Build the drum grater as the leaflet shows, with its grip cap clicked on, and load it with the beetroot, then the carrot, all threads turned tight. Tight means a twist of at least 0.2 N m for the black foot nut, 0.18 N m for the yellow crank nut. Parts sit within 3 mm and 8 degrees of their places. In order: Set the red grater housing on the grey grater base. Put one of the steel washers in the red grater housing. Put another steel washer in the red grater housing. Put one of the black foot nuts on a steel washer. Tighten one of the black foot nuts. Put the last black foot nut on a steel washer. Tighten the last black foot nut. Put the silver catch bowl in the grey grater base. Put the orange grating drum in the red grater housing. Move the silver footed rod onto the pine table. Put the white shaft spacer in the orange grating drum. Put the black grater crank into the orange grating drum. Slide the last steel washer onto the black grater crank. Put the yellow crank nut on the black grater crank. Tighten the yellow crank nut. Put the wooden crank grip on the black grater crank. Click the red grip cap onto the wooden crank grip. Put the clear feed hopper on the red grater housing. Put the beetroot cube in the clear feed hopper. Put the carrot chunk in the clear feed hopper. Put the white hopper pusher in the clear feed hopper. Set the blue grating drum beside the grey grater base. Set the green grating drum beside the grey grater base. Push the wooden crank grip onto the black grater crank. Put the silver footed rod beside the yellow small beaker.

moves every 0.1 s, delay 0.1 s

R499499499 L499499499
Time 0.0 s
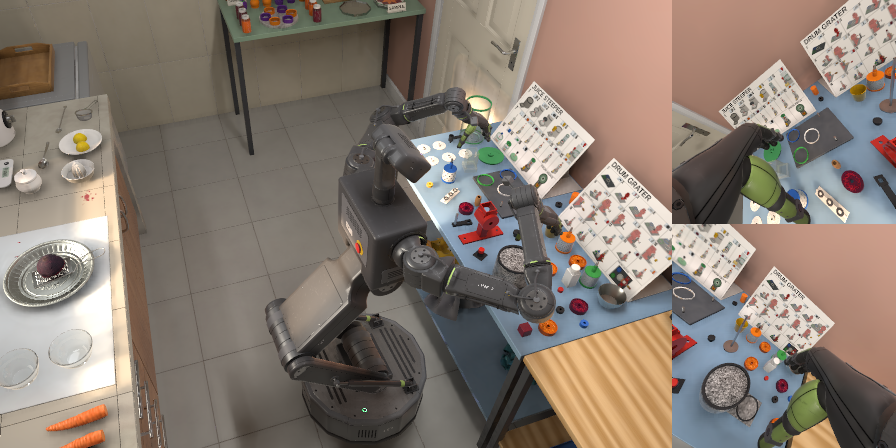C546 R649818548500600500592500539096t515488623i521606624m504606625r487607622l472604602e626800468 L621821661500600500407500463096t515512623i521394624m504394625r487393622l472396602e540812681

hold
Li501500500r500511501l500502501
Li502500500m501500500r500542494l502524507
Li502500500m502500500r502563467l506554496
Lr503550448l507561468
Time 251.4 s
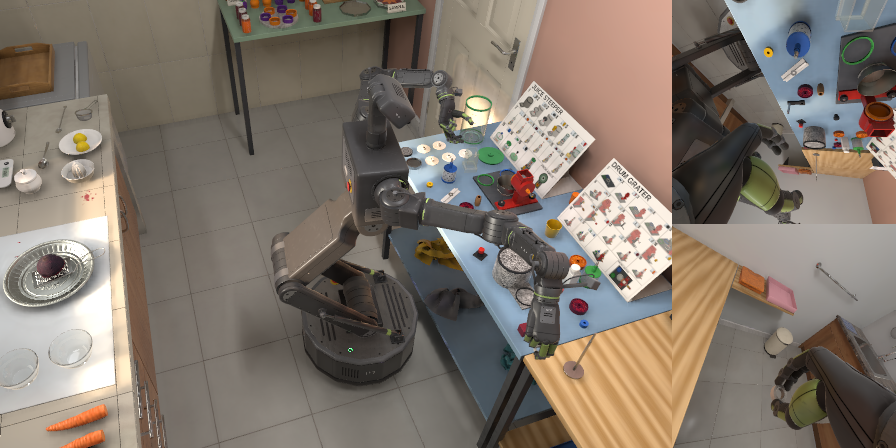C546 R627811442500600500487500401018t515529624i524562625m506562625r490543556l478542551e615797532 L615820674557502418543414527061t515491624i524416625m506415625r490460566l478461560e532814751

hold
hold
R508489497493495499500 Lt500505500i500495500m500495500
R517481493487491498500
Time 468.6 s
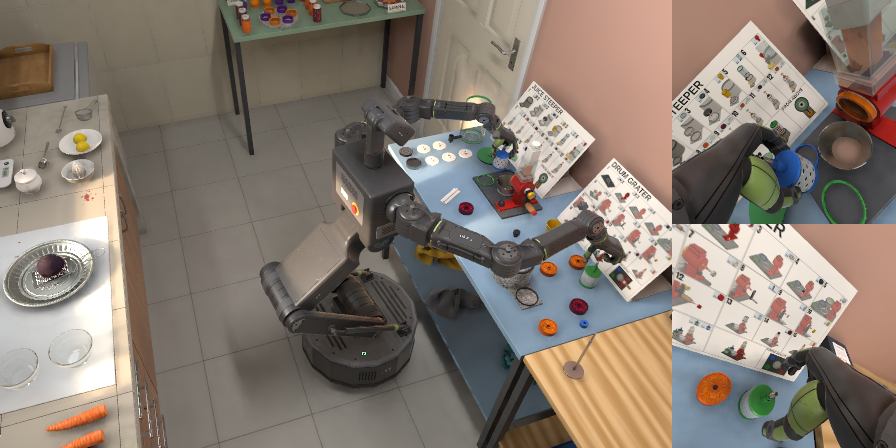C546 R718863560500600500600500503077t515501624i524593625m506593625r490540566l478539559e624825527 L668867696499600499400499493046t515485624i524424625m506425625r490458556l478458551e572827712

L514512501
L502502501500500498500
hold
hold
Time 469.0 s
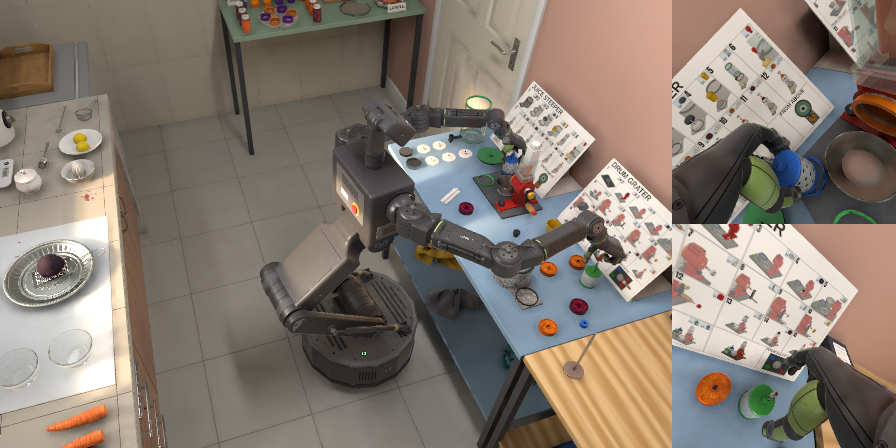C546 R718863560500600500600500503077t515501624i524593625m506593625r490540566l478539559e624825527 L674872696500600500400500494046t515485624i524424625m506425625r490458556l478458551e574829708

hold
hold
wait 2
L499504499501500500500
L500509498t503470493r500499499
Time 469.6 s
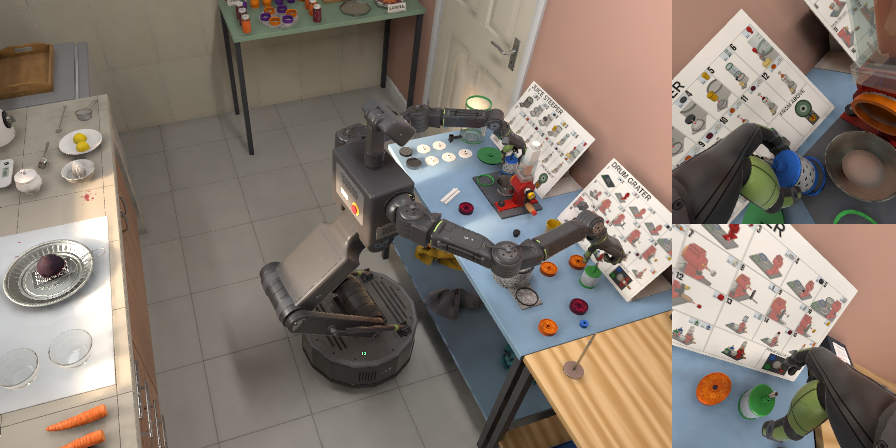C546 R718863560500600500600500503077t515501624i524593625m506593625r490540566l478539559e624825527 L674872696500600500400500493046t515485624i524424625m506425625r490458556l478458551e574829708

L501510498
L500508499
L499506500
L498504500
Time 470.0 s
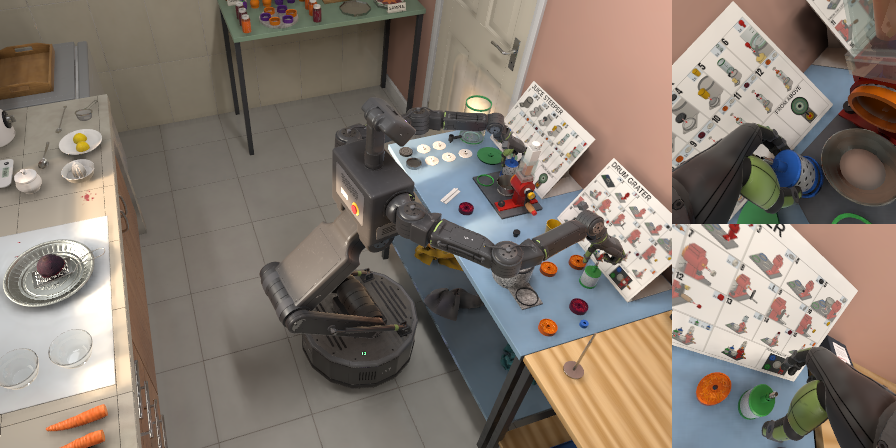C546 R718863560500600500600500503077t515501624i524593625m506593625r490540566l478539559e624825527 L675877695500600501400500494046t516485624i524424625m506425625r490457556l478458551e575832707

L498503500
L498503500
L499502501
hold
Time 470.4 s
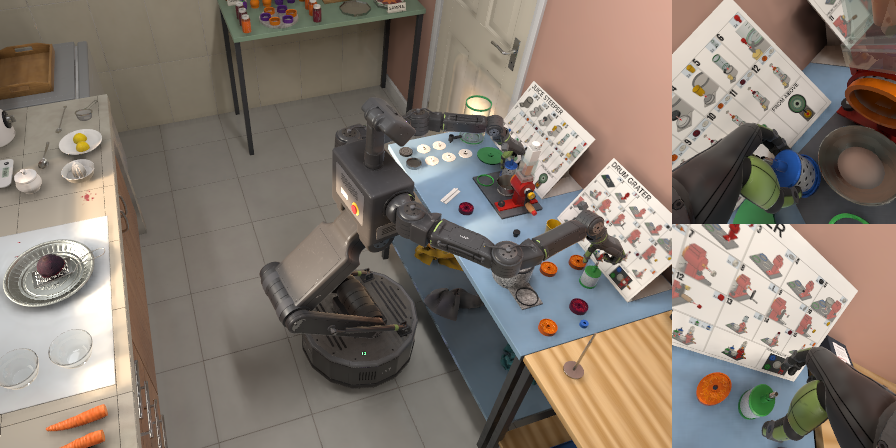C546 R718863560500600500600500503077t515501624i524593625m506593625r490540566l478539559e624825527 L675878695500600501400500494046t516485624i524424625m506425625r490457556l478458551e575832707

hold
hold
R498512502t500506500i500495500m500495500
R497525502
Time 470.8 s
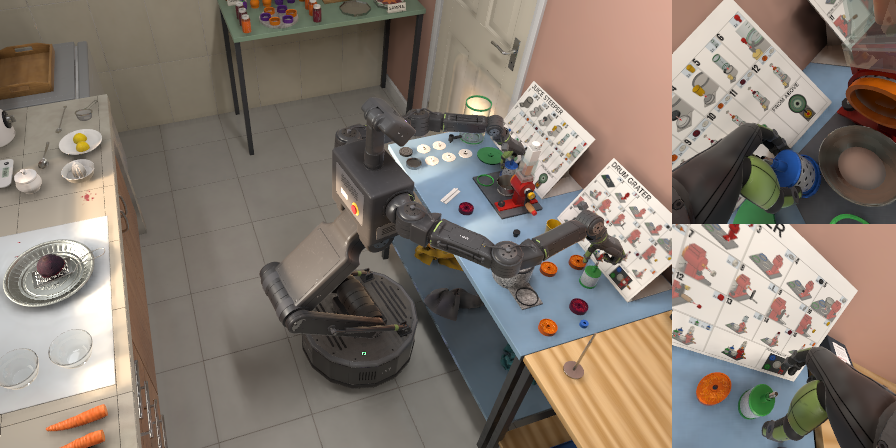C546 R718863560500600500600500503077t515501624i524592625m506593625r490540566l478539559e624826527 L675878695500600501400500494046t516485624i524424625m506425625r490457556l478458551e575832707

R497532501t500505500i500495500m500495500
R498530500t500505500i500495500m500495500
R498523500t500505500i500495500m500495500
R498514501t500505500i500495500m500495500
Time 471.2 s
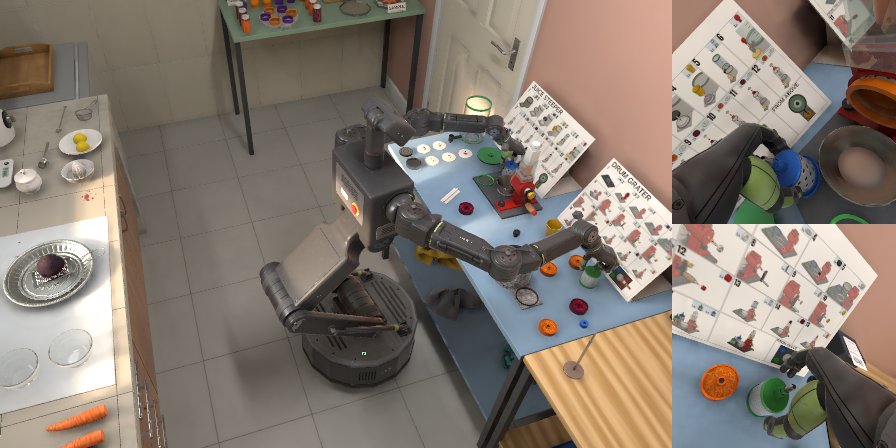C546 R717877560500600500600500502062t515508624i524585625m506586625r490540566l478539559e623830526 L675878695500600501400500494046t516485624i524424625m506425625r490457556l478458551e575832707

R499506501t500505500i500495500m500495500
Rt500504500i500495500m500495500
Rt500504500i500495500m500495500
Rt500504500i500495500m500495500
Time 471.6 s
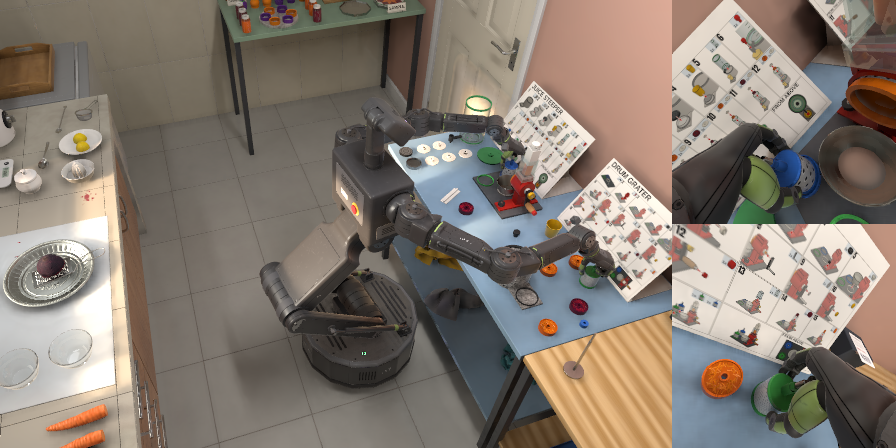C546 R717879560500600500600500503051t515513624i524579625m506579625r490540566l478539559e623831526 L675878695500600501400500494046t516485624i524424625m506425625r490457556l478458551e575832707

Rt500499500i500501500m500495500
Rt500510499i500496500m500496499r500500499
Rt501522497i499491499m500492498r500500497l501501498
Rt502531493i499486498m500488496
Rm500487496r500500497l501501497
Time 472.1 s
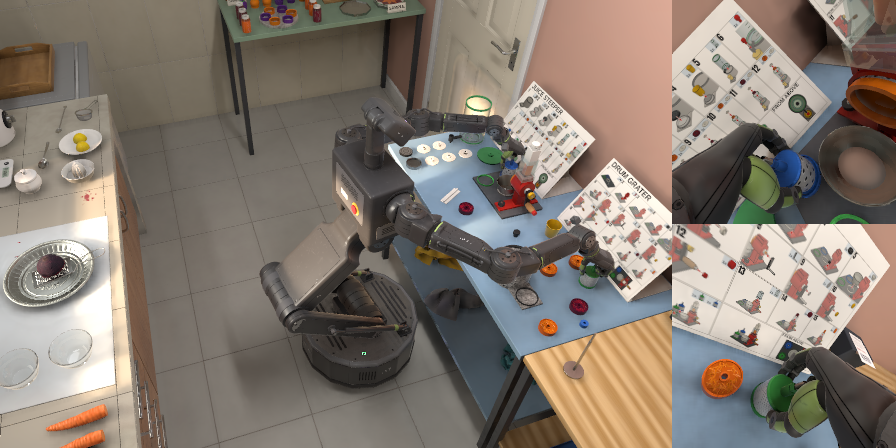C546 R717879560500600500600500502047t515515624i524577625m506577626r490540564l479539558e623831526 L675878695500600501400500494046t516485624i524424625m506425625r490457556l478458551e575832707

Rt502530493i498484497m500484495r500500497
R498496500t502529493l500500498 Lt501477496i499511498m500511497
R495483499r500500497l500500498 Lt500492499i500504499m500504499
R490469498 Lt500501500i500499500m500499500
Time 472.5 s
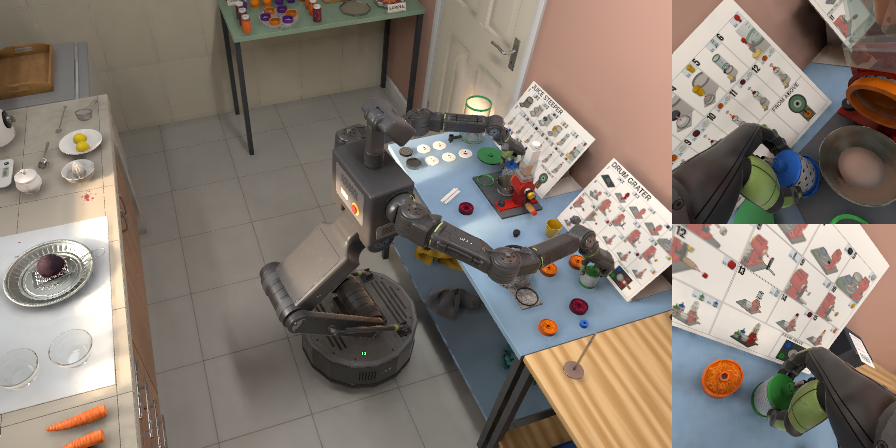C546 R717877560500600500600500502046t515516624i524577625m506577625r490540561l479540555e623830525 L675878695500600501400500494047t516486624i524424625m506424625r490457556l478458551e575832707

R476464493r500501497l500501498 Lt500503500i500497500m500497500
R463466488 Lt500504500i499495500m500495500
R455469490r500501498l500501498 Lt500511500i499486500m500486500r500501504l500501502
R453472498500499501500 L498495500501500500500t499509500i500489500m500489500r500501503l500502505
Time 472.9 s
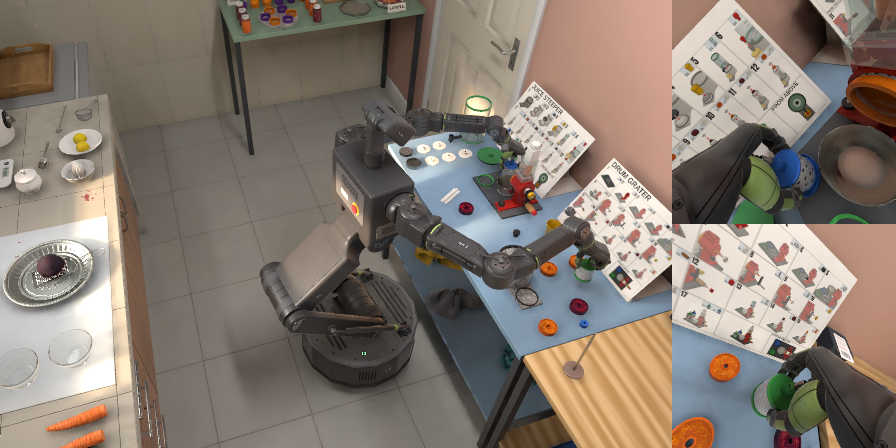C546 R703863556501600500600499502046t515516624i524577625m506577625r490541558l478541553e614827514 L675879695500600501400500494060t516492625i523417625m506417625r490458556l478459552e575833707

R455479514500497501500 L495479500t499505500i500494500r500502507l500501504
R460485530500495501500r500501499l500501499 L491462500500500500500t499500500r500501504
R465492541500494501500 L487453502t500499500l501500502
R470496547500494500500 L484452503r500500502e492474511
